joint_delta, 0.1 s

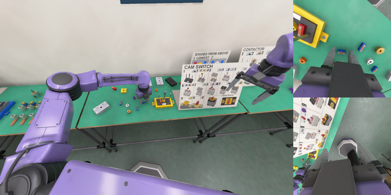R joints 149 60 44 97 77 118 -153, 480 -360 258, 0 0 -100, -64 -76 0, 94. L joints 100 27 69 87 -54 -88 -63, 539 100 32, 0 0 -100, -56 83 0, 43. Torso joints 725. Base. Camera 125 12 586, 63 10 -77, 16 -99 0

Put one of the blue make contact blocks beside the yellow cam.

R501501500501500500500500 L490496495496487515496500
